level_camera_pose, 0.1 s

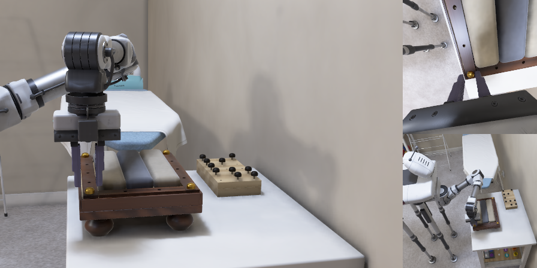R -194 273 898, 0 100 -1, 97 0 24, 26. Base. Camera 384, 0 20 98, 100 -2 0
R452568475500600499597500524026 B500500500

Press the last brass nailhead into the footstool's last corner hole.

R452568475500600500597500524007
